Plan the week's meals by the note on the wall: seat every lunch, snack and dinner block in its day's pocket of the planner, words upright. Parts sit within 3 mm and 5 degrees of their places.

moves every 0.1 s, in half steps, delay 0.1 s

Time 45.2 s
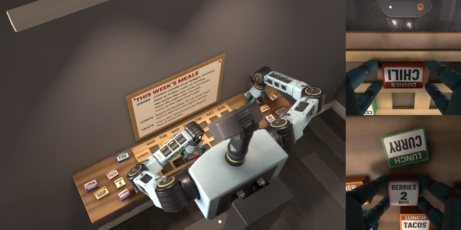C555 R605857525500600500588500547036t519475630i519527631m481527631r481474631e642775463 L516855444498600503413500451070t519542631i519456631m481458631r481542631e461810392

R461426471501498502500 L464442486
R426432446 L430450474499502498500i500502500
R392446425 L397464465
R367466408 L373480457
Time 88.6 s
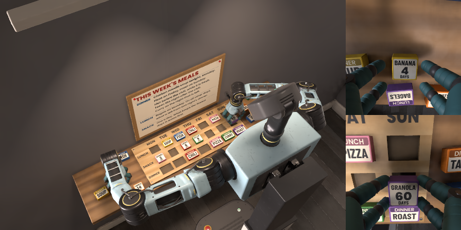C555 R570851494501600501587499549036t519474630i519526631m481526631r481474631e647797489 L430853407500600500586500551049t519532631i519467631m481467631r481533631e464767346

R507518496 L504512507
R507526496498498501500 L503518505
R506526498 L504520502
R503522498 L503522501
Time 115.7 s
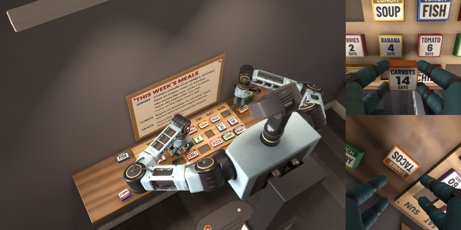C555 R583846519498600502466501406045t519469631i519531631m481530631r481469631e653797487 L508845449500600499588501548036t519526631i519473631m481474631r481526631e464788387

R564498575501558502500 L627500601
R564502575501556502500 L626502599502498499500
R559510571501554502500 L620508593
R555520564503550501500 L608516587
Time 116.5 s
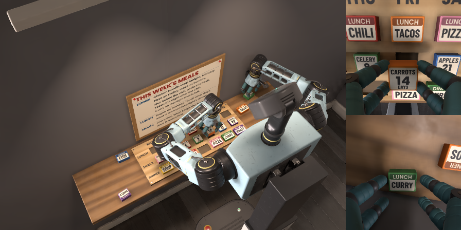C555 R599852539498600502425500434045t519469631i519531631m481530631r481469631e657796486 L540850475499600499587501549036t519526631i519473631m481474631r481526631e488795420

R499502498 L502506499
hold
hold
hold
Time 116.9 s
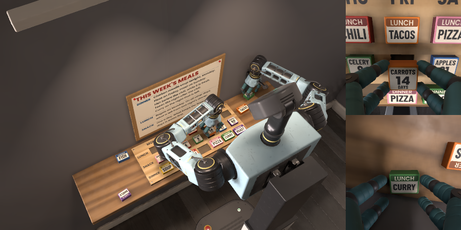C555 R599852539498600503424501435045t519469631i519531631m481530631r481469631e657796486 L541850476500600500587501549036t519526631i519473631m481474631r481526631e488796420

hold
hold
R497496495 L497500495
hold
L497500495
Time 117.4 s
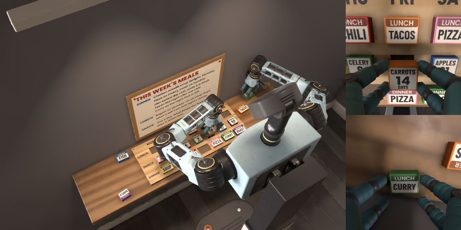C555 R599852539498600503424501435045t519469631i519531631m481530631r481469631e657796486 L541851475500600500587500549036t519526631i519473631m481474631r481526631e488796420

R498498497
L498498497
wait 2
R499508496500502500500t500494500i500506500m500506500r500494500 L497510499499500498500
R501518494498502501500 L496522501
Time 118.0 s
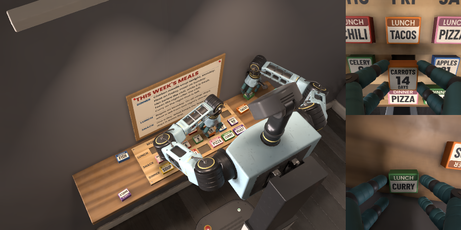C555 R599853539498600503424501435048t519468631i519532631m481531631r481468631e657796486 L540851475500600500587500549036t519526631i519473631m481474631r481526631e488796420

R501526494 L496528501
R501526497i500502500 L497526499499500498500
R499524496 L499522498
R499520496 L501518497
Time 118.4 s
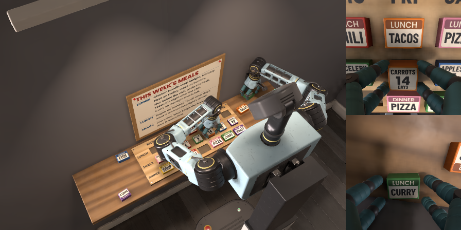C555 R599857539498600502423500436056t519464631i519536631m481536631r481464631e656798485 L540855476501600499587500549036t519526631i519473631m481474631r481526631e488797419

R499514496
hold
hold
hold
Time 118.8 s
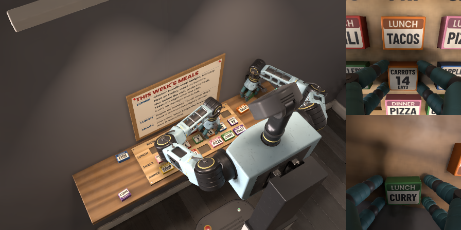C555 R599859539498600502423500436057t519464631i519536631m481536631r481464631e656798485 L540857476501600499587500549036t519526630i519473631m481474631r481526631e489798419

hold
Rt500505500i500495500m500495500r500505500 Lt500492499i500513497m500513497r500487497
Lt500499500i500499500m500499500r500499500
Rt500505500i500495500m500495500r500505500 Lt500502500i500498500m500498500r500502500
Rt500505500i500495500m500495500r500505500 Lt500504500i500496500m500496500r500504500
Rt499500500i500499500m500499500r500501500 Lt500509500i500491500m500491500r500510500
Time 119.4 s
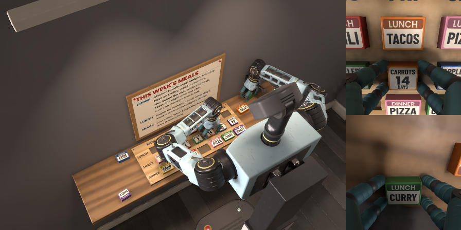C555 R599859539498600502423500436048t519468631i519532631m481532631r481468631e656798485 L540857476501600499587500549040t519528631i519471631m481471631r481528631e489798419

Rt500505499i500491498m500490498r500509498 Lt500510500i500490500
Rt500512497i500481495m500481495r500519495 Lt500509500i500490500m500494500r500506500
Rt500517495i500474492m500474492r500526492 Lt500504500i500493500m500498500
R501488497t500516496i500475493r500525493 L501490497t500499500i500495500
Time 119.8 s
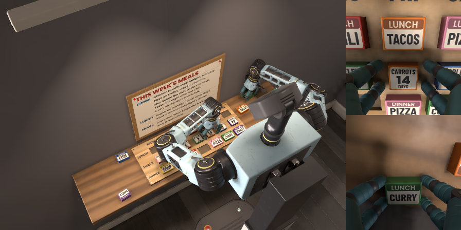C555 R599859539498600502423500436045t519470630i519531631m481530631r481470631e656798485 L540857476501600499587500549060t519538631i519462631m481464631r481536631e489798419

R501468497 L501470497t500498500
R498450494499494498500 L492452491t500498500i500503500m500503500r500497500
R498438487499482498500 L477442479m500500499r500501500
R499440474501460497500 L448444458500498500500i500504500m500499500r500501500
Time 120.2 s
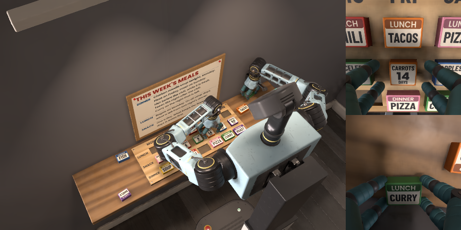C555 R599854539498600502425500434044t519470630i519531631m481530631r481470631e657796486 L539852475501600499587500549060t519537631i519460631m481464631r481535631e487795419

R500448460501432497500 L417456433m500499500r500501500
R501464447501412497500 L390470410498496501500
R501480440498398497500 L375484398498496501500
R501492437498394497500 L369494393498496501500
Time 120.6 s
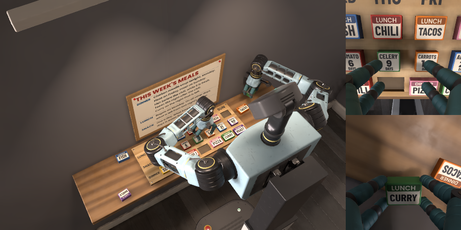C555 R599846533499600502454502411044t519470630i519531631m481530631r481470631e662792485 L526845465501600500587499550057t519536631i519463631m481464631r481536631e473792405

R504498437498392497500 L366498392498496501500
R504500437498392497500 L366500392498494501500
R504500437496390498500 L368500391
R503500436496390498500 L368500391498496501500
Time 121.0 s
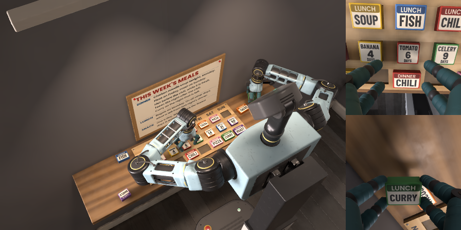C555 R599846522500600501515501401044t519470630i519531631m481530631r481470631e667790484 L504845448501600500585499552057t519536631i519463631m481464631r481536631e462785380

R504500437497392499500 L368500391498496501500
R502498438497392499500 L366500392498494501500
R502498438497392499500 L368500391
R502500438497392499500 L369500393500494500500
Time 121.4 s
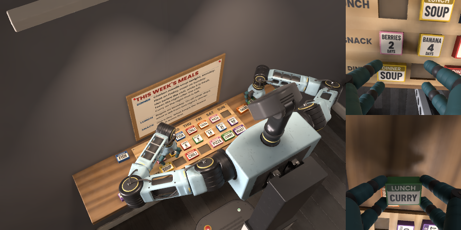C555 R599846512500600500571500429044t519470630i519531631m481530631r481470631e670787482 L482845430501600500584500555057t519536631i519463631m481464631r481536631e461774355

R504500437496392501500 L369498393
R504500437494392499500 L369498393501496502500
R504500437496392501500 L369500393499496503500
R503504440496394501500 L372506398499496503500
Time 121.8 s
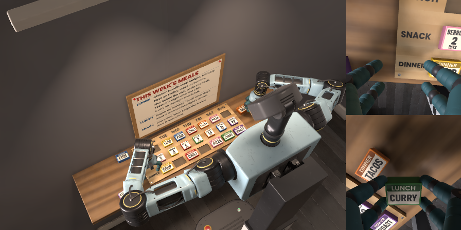C555 R600846502501600499599499484044t519470630i519531631m481530631r481470631e673785481 L460845413501600500583499556057t519536631i519463631m481464631r481536631e467762340

R504512445496400501500 L380518402499496503500
R502518453496416501500 L400530418499496503500
R503526465497438499500 L426542439
R503524479498462501500 L455540461
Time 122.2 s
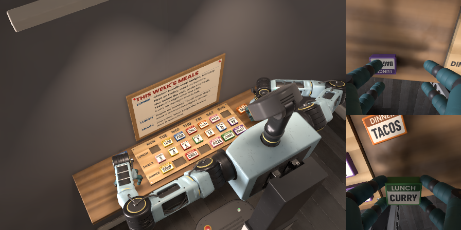C555 R600848493502600498592499538044t519470630i519531631m481530631r481470631e674785480 L440848398501600500581499558057t519536631i519463631m481464631r481536631e469758336

R502516489498480501500 L478528481
L494512492
hold
R503500498
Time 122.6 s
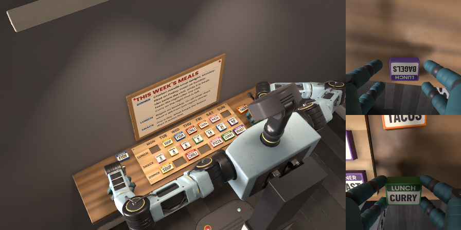C555 R600851491502600497587499550044t519470630i519531631m481530631r481470631e674785480 L436853394500600500581500559057t519536631i519463631m481464631r481536631e469759337

hold
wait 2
R503500501 L503498501
R504500499 L504498502
hold
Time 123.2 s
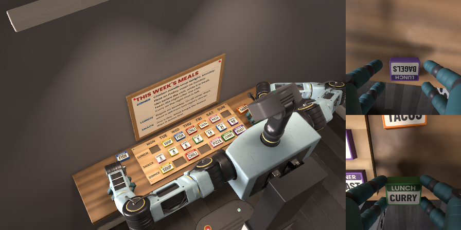C555 R600851491502600497587500549044t519470630i519531631m481530631r481470631e674785480 L436853394500600500581500559057t519536631i519463631m481464631r481536631e469759337

R504500499
hold
hold
R502510499 L505502497502498499500
R503520498497500499500 L507506496
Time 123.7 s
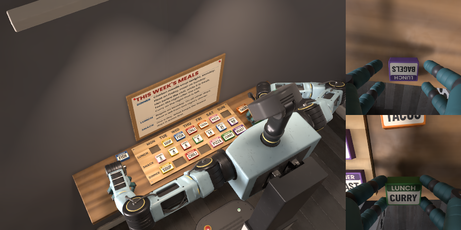C555 R601851491502600497587500549044t519470630i519531631m481530631r481470631e674785480 L436853395500600500581500559057t519536631i519463631m481464631r481536631e469759337

R503528498 L507510496
R503530498 L505512497
R502528499 L503516498
R502526499 L502520499
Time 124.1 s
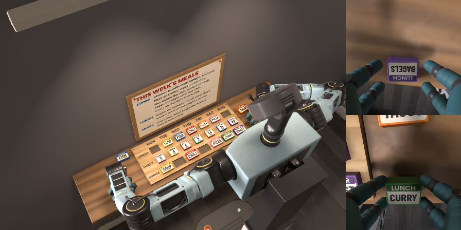C555 R601855491502600496587500549044t519470630i519531631m481530631r481470631e673787479 L437855394500600500581499559057t519536631i519463631m481464631r481536631e469759337

R502520499 L502522499
R502516499 L502522499
R502510499 L502514499
hold
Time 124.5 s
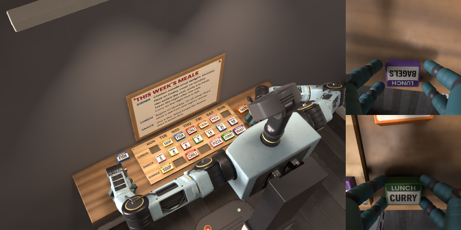C555 R601859491502600496587500549044t519470630i519531631m481530631r481470631e673788479 L437858394501600500581499559057t519536631i519463631m481464631r481536631e468761338

hold
hold
Rt500511498i499481495m499481495r499518495 Lt500495500i500505500m500505500r500495500
Rt500504500i500493499m500493499r500506499
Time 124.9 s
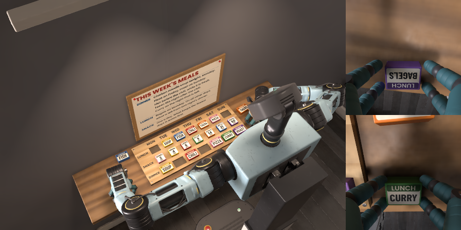C555 R601859491502600496587500549044t519470630i519531631m481530631r481470631e673788479 L437859394500600500581499559055t519535631i519464631m481464631r481536631e468761338

Rt500499500i500501500m500501500r500499500 Lt500495500i500505500m500505500r500495500
Rt500497500i500503500m500503500r500497500 Lt500495500i500505500m500505500r500495500
Ri500503500m500503500 Lt500500501i500505500m500501500r500495500
Lt500497499i500506499m500506499r500494499
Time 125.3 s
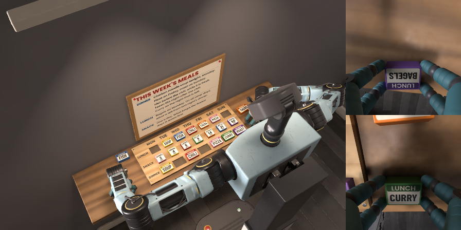C555 R601859491502600496587500549050t519467630i519533631m481533631r481467631e673788479 L437859394500600500581499559047t519531631i519468631m481468631r481531631e468761338

Ri500501500r500499500 Lt500490498i500515497m500516497r500485497
Rt500499500r500499500 Lt500483495i500523493m500524493r500478493
R503496498 L502496499t500483496i500525493m500525493r500476493
R504480499r500499500 L502480499
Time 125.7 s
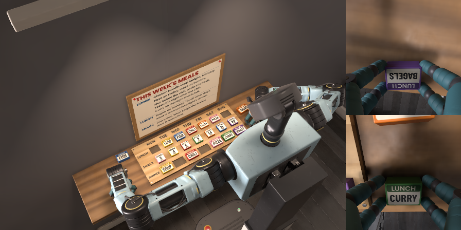C555 R601859491502600496587500549052t519466630i519534631m481534631r481466631e673788479 L437859394500600500581499559044t519530630i519469631m481470631r481529631e468761338

R503464501t500499500 L503460501500498500500r500477493
R503460501500506500500 L507442507500488500500
R502466499500514500500 L514436517500472500500
R502476499502528499500 L524444537500444500500
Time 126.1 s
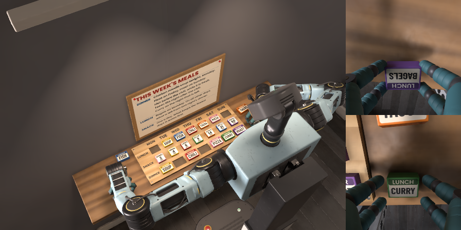C555 R601854491502600496588500547052t519466630i519534631m481534631r481466631e674786479 L437851395500600501577500564044t519530631i519469631m481470631r481529631e469758336

R502484499502542499500 L532456556500420500500
R502492499502552499500t500499501 L538474568499402498500
R502496499502556499500 L541488573499394498500
R503498498502556499500 L544496574500390500500
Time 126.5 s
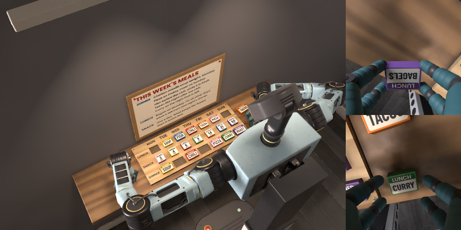C555 R601852491502600496598499522053t519465631i519534631m481534631r481466631e674785479 L443846405500600500536500593044t519529631i519469631m481470631r481530631e467761339

R503500498503556501500 L545498576498390501500
R503500498503558501500 L545498576500388500500
R502500499503558501500 L545500576500388500500
R502498499502558499500 L544498574500388500500e479534552
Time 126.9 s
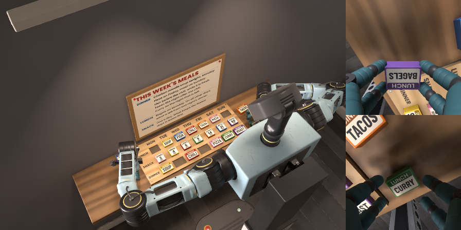C555 R601852491501600497599499489053t519465631i519534631m481534631r481466631e675785479 L450846418500600500473500596044t519529631i519469631m481470631r481530631e464767346

R503500498502556499500 L544500574500390500500
R503500498502558499500 L544498574501390502500
R502500499503558501500 L544498574501388502500
R502498499503558501500 L545498576501388502500
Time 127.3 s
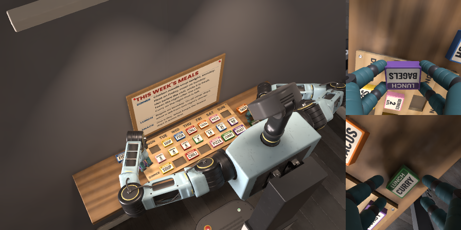C555 R601852491501600498590499457053t519465631i519534631m481534631r481466631e675785478 L457846431500600500421500562044t519529630i519469631m481470631r481530631e461773356

R502498499502556499500 L544498574500388500500
R503500498502556499500 L544500574500388500500
R501500497502556499500 L543502575500390500500
R501502497501554502500 L542508571501394502500
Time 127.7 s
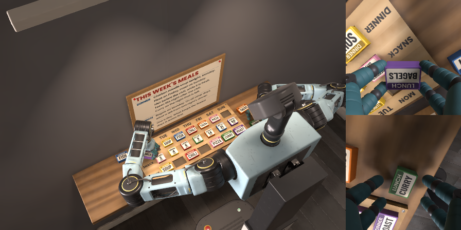C555 R601852491500600499571499430053t519465631i519534631m481534631r481466631e676786478 L464846443500600499400500502044t519529630i519469631m481470631r481530631e460779368

R501502497501550502500 L538514564501404502500
R503504498501538502500 L530522549501424502500
R503504498500526500500 L522526533503448501500
R502504499500514500500 L513520516502472499500
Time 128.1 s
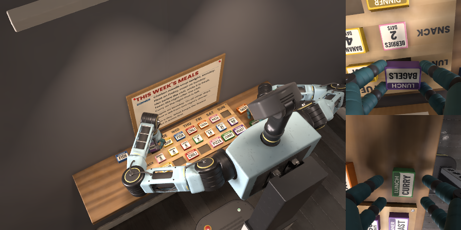C555 R601852491500600499552500415053t519465631i519534631m481534631r481466631e676786477 L470849453499600499410499456044t519529630i519469631m481470631r481530631e462785377

L506512506
L503504501500496500500
hold
hold
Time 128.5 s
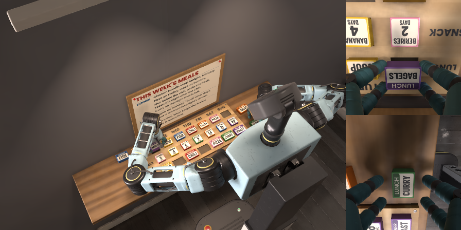C555 R601853491500600499550500413053t519465631i519534631m481534631r481466631e676786477 L470851454500600499413499451044t519529630i519469631m481470631r481530631e462786378

L501498497
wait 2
L499498496
hold
L499498496
hold
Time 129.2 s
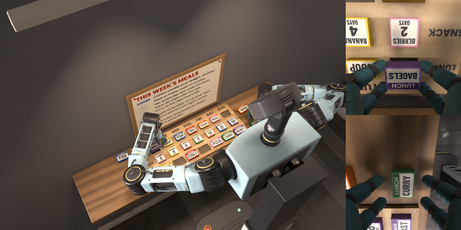C555 R601853491500600499550500413053t519465631i519534631m481534631r481466631e676786477 L470851453500600499413499451044t519529630i519469631m481470631r481530631e462785378

hold
hold
R501508497502502499500 L500510500
R499518496502504499500 L498522501501500502500
R499526496 L498528501
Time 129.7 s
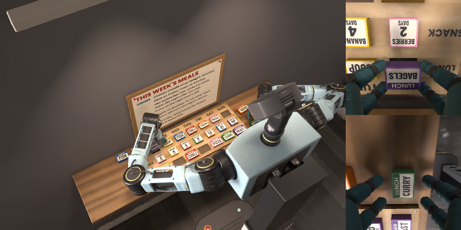C555 R601854491500600500549500413053t519465631i519534631m481534631r481466631e676787477 L470852453500600499413499451044t519529630i519469631m481470631r481530631e462786378

R498526497 L498526501
R499524498 L500522500
R501520497 L501516497
R502514499 L501510497
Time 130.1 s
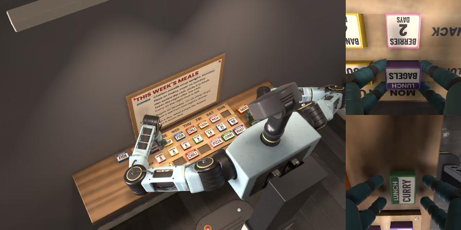C555 R601858491500600500548500412053t519465631i519534631m481534631r481466631e675789477 L469856454499600500413499451044t519529630i519469631m481470631r481530631e463787379

hold
hold
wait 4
R498498497
hold
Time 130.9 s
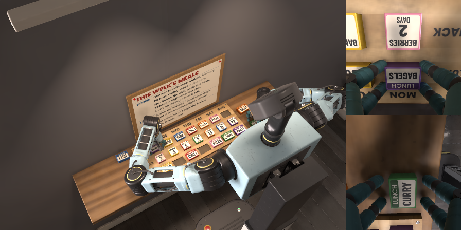C555 R601859491500600500548500412053t519465631i519534631m481534631r481466631e675790477 L469857454499600500413499451044t519529630i519469631m481470631r481530631e463787379

hold
hold
hold
Rt500505500i500495501m500495500r500505501 Lt500492498i500513497m500513497r500487497
Lt500501500i500501500m500501500r500501500
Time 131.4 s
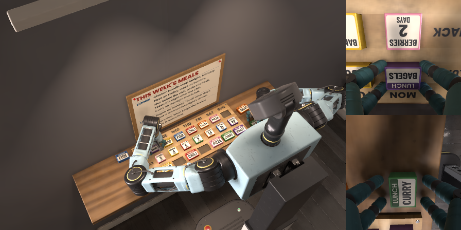C555 R601859491500600500548500412052t519466631i519533631m481533631r481467631e674790477 L469857454499600500413499451044t519530630i519469631m481470631r481530631e463787379

Rt500505500m500495500 Lt500502500i500498500m500498500r500502500
Rt500505500i500495500m500495500r500505500 Lt500504500i500496500m500496500r500504500
Rt500505500i500494500m500495500r500506500 Lt500504500i500496500m500496500r500504500
Rt500505500i500494500m500495500r500506500
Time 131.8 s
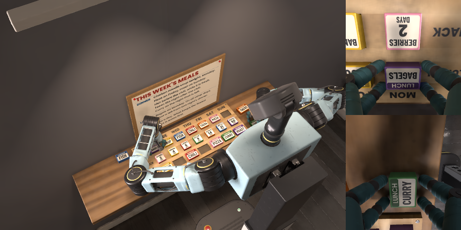C555 R601859491500600500548500412039t519472631i519527631m481527631r481473631e674790477 L469857454499600500413499451052t519534630i519466631m481467631r481534631e463787379

Rt500506500i500494500m500495500r500506500 Li500497500m500497500
Rt500502499i500498499m500498499r500502499 Lm500497500
Rt500507498i500488497m500489498r500511497 Lm500497500
Rt500513496i500479493m500480494r500520493 Li500498500m500497500
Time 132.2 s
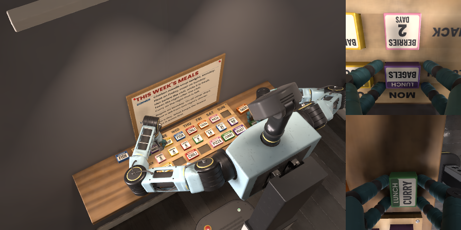C555 R601859491500600500548500412035t519475631i519525631m481526631r481475631e674790477 L469857454499600500413499451055t519535631i519464631m481465631r481535631e463787379

Rt500516495i500474490m500474491r500526490
Rm500476491 L502500499
R502488499 L502490499
R502470499 L502472499m500498501
R494452502 L494454494i500501500m500500501
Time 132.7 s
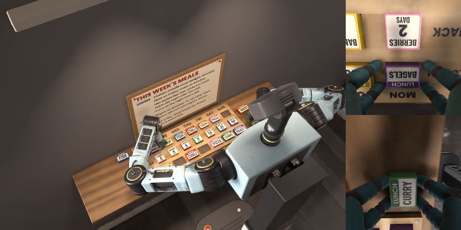C555 R601857491500600500548500412032t519476631i519524631m481524631r481476631e675789477 L469855454499600500413499451056t519535631i519463631m481463631r481535631e463787379

R478440507 L479448487t500501500m500501500
R450442519 L452454474500502500500r500501500
R418452533 L421466464
R392468543500498500500 L390478458503504501500
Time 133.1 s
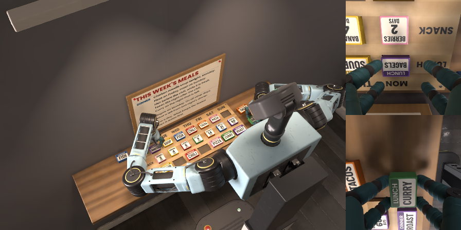C555 R594848494500600500548500412032t519476631i519524631m481524631r481476631e669792480 L463848451499600500412499452056t519536631i519463631m481463631r481536631e461783375

R375482550 L371490458503504501500
R373496551 L364502465504504502500
R380508546 L370512474505504504500
R400516540 L388522483
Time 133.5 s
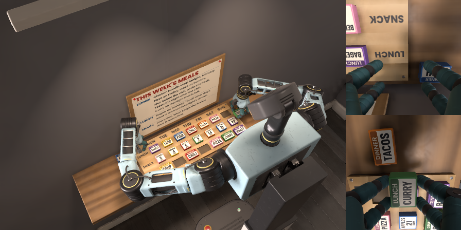C555 R573847502501600499549499413032t519476631i519524631m481524631r481476631e648800487 L441848445499600502411500454056t519536631i519463631m481464631r481536631e461781370

R426524530 L416532489505502504500
R454522518 L448530494
R479516509 L476520497
hold
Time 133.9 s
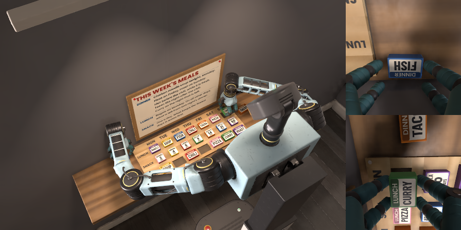C555 R563850506501600500549499413032t519476631i519524631m481524631r481476631e637802488 L429852444498600504411500455056t519536631i519463631m481464631r481536631e461782372

hold
hold
hold
hold
hold
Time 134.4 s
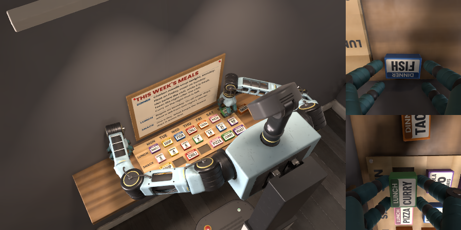C555 R563851507500600500549500413032t519476631i519524631m481524631r481476631e637802488 L429853444497600504411500455056t519536631i519463631m481464631r481536631e461782373

L503498501
R504498499 L506498501
hold
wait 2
L502498499
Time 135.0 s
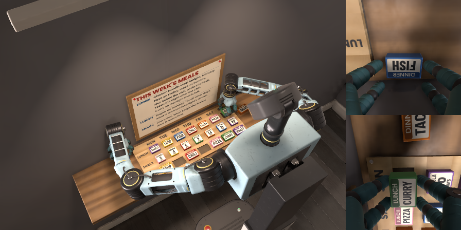C555 R563851507500600500549500413032t519476631i519524631m481524631r481476631e638802488 L430853444497600504411500455056t519536631i519463631m481464631r481536631e461782373

hold
R503502498 Lt500506500i500495500m500495500r500506500
R503512501 L502506496
R503522501 L503514493
R503528501 L503522493r500502500
R502526499500500500500 L504524495
